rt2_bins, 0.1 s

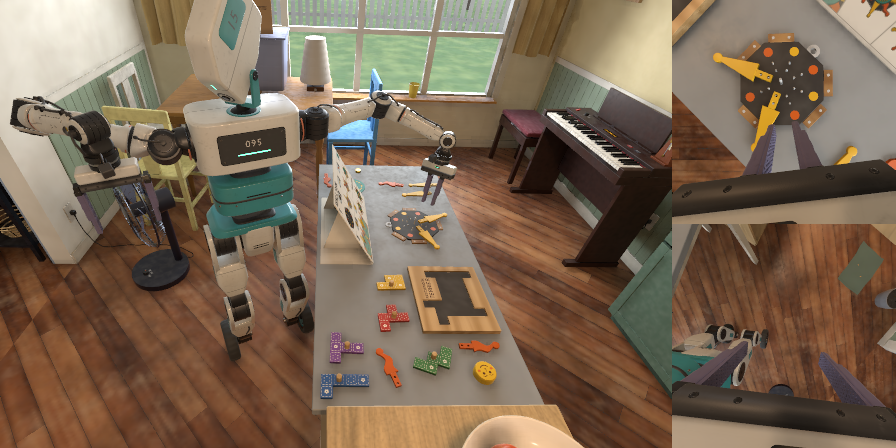R 240 -370 320, 0 0 -100, 0 -100 0, 128. L 203 691 75, 11 -21 -97, -88 -48 0, 30. Base. Camera 1130 -217 917, -70 36 -62, 43 90 3

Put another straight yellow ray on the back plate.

0 128 128 128 128 128 128 0 117 139 128 127 128 164 196 128 128 128
